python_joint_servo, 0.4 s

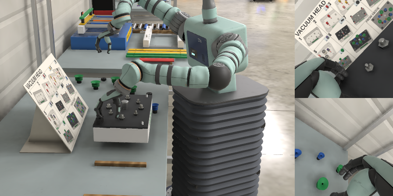R joints 123 81 -106 125 -139 109 -98, 469 -289 217, 0 0 -100, 64 -77 0, 37, tips 13 15 104, 20 64 105, 5 64 105. L joints 70 68 -55 90 95 -64 32, 615 266 125, 1 0 -100, -91 41 0, 43, tips 13 -12 105, 20 -67 105, 7 -69 106. Torso joints 216. Base. Camera 1005 1623 750, -34 -86 -37, -93 37 0
right.servo_j([2.152, 1.410, -1.847, 2.186, -2.420, 1.902, -1.714])
right.gripper.move(0.037)
right.move_thumb(0.013, 0.015, 0.104)
right.move_index(0.020, 0.064, 0.105)
right.move_middle(0.005, 0.064, 0.105)
left.servo_j([1.222, 1.186, -0.962, 1.564, 1.652, -1.124, 0.550])
left.gripper.move(0.043)
left.move_thumb(0.013, -0.012, 0.105)
left.move_index(0.020, -0.067, 0.105)
left.move_middle(0.007, -0.069, 0.106)
torso.move(0.216)
base.move(0.000, 0.000, 0.000)

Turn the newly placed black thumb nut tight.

right.servo_j([2.148, 1.404, -1.847, 2.178, -2.419, 1.899, -1.715])
right.gripper.move(0.038)
right.move_thumb(0.013, 0.014, 0.104)
left.servo_j([1.196, 1.213, -0.939, 1.510, 1.711, -1.113, 0.446])
left.gripper.move(0.040)
left.move_index(0.020, -0.066, 0.105)
left.move_middle(0.006, -0.063, 0.104)
